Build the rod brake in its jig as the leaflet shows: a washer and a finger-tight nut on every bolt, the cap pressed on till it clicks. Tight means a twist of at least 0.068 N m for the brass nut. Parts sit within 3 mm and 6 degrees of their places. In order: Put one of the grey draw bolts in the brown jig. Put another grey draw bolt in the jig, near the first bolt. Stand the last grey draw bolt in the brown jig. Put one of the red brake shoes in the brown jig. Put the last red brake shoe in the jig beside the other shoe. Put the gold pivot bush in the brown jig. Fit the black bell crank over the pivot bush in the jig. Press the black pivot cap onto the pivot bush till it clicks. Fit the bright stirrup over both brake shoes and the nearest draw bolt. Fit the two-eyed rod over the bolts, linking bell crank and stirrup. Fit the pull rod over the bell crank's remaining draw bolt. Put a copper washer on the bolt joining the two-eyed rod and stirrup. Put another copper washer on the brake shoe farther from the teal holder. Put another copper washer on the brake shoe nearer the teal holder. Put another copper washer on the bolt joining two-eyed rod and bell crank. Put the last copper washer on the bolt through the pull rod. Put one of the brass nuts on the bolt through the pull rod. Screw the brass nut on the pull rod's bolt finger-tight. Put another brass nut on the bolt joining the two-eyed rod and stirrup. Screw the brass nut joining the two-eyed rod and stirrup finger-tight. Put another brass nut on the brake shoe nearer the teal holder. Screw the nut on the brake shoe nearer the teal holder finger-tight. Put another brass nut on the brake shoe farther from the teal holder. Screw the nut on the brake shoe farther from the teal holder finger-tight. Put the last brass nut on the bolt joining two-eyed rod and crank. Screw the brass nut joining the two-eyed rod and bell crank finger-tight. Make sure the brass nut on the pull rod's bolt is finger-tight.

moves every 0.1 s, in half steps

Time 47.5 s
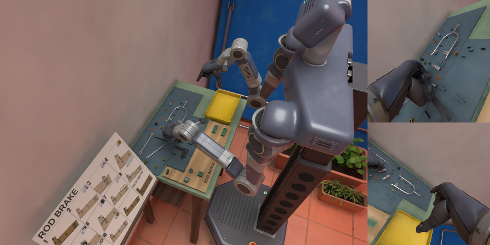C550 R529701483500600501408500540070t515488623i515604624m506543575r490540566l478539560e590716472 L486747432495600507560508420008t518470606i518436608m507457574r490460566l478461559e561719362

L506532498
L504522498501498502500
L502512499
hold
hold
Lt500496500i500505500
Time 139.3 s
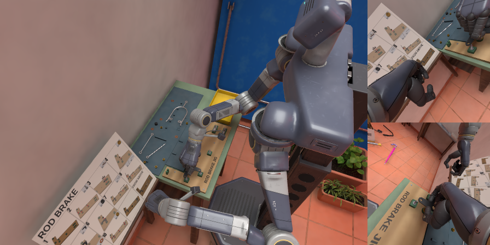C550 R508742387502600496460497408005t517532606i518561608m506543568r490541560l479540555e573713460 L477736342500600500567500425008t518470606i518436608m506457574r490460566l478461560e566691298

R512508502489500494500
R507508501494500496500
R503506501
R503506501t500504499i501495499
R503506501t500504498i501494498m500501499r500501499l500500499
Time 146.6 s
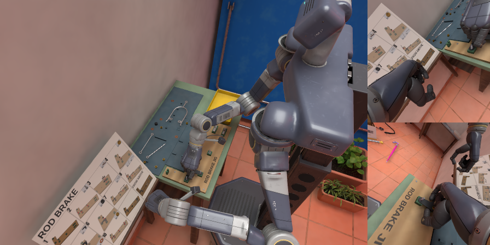C550 R510748387503600499460500408016t517525607i517568608m506544572r490540563l479539557e575714459 L477736342500600500567500425008t518470606i518436608m506457574r490460566l478461560e566691298

Rr500500502
Rr500500502l500500501
R503496501l500500501
R503484501r500500501l500500501
R503470501
R503464501
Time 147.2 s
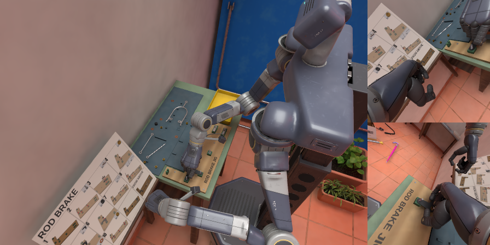C550 R510745387503600499460500408016t517525607i517568608m506544574r490540566l479539559e574714459 L477736342500600500567500425008t518470606i518436608m506457574r490460566l478461560e566691298

R503464501
R502476499
hold
hold
hold
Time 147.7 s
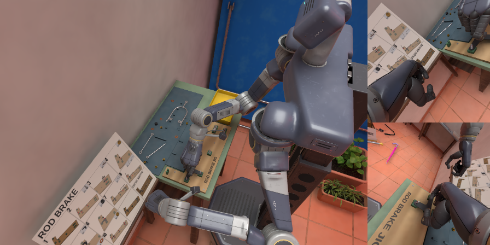C550 R510740387503600499460500408016t517525607i517568608m506544574r490540566l479539559e572713459 L477736342500600500567500425008t518470606i518436608m506457574r490460566l478461560e566691298

R495500513500510500500
R486500528500524500500
R474498546500540500500
R463498562501554502500
R458500570501562502500
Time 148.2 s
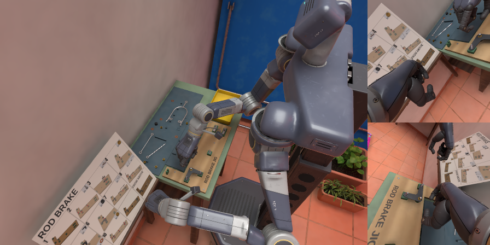C550 R502740398502600498431500427016t517525607i517568608m506544574r490540566l479539559e577715460 L478736342500600500567500425008t518470606i518436608m506457574r490460566l478461560e566691298

R455500574501566502500
R455498574501568502500
R454498574503568501500
R454498574503566501500
R454498574503566501500
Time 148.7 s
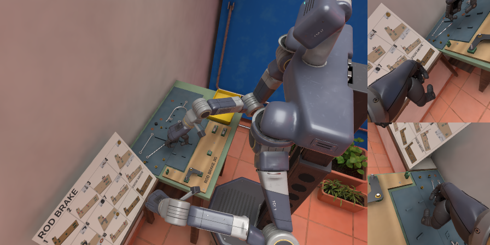C550 R489740418501600498401500483016t517525607i517568608m506544574r490540566l479539559e580716459 L477736342500600500567500425008t518470606i518436608m506457574r490460566l478461560e566691298

R455500574502568499500
R455500572501568502500
R453498573503568501500
R455498572502566499500
R455498574502566499500
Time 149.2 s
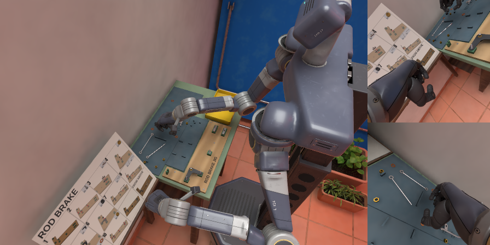C550 R477741437500600499408501540016t517525607i517568608m506544574r490540566l479539559e570712458 L477736342500600500567500425008t518470606i518436608m506457574r490460566l478461560e566691298

R455498574503566501500e440468497
R455498574501566502500
R457498571501564502500
R463502560502552499500
R472508547502538499500
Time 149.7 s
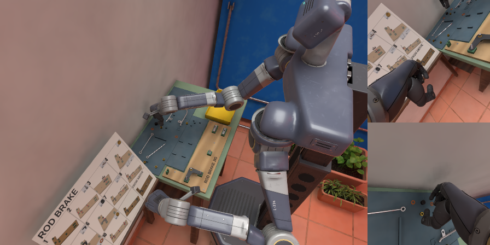C550 R464741457500600500449500586016t517525607i517568608m506544574r490540566l479539559e554702456 L477736342500600500567500425008t518470606i518436608m506457574r490460566l478461560e566691298

R483514531500522500500
R492518517501510502500
R499512507501502502500
hold
R503498501
hold
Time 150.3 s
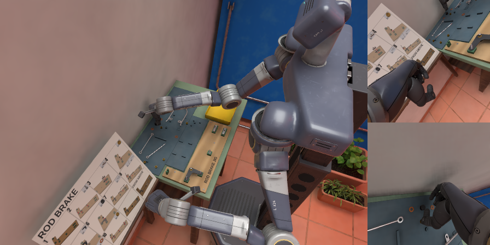C550 R462744460500600500455500589016t517525607i517568608m506544574r490540566l479539559e551699456 L477736342500600500567500425008t518470606i518436608m506457574r490460566l478461560e566691298

hold
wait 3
R504512500
R506526499
R506532499
R504530500
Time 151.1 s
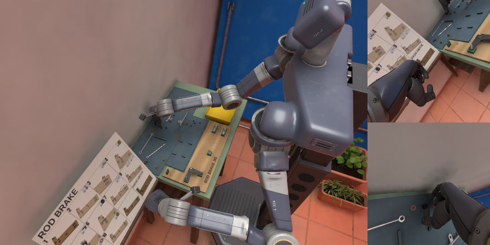C550 R462749460500600500455500589016t517525607i517568608m506544574r490540566l479539559e552700455 L477736342500600500567500425008t518470606i518436608m506457574r490460566l478461560e566691298

R504522500500502500500
R503514501
hold
R503500501
Rt500505500i501495500
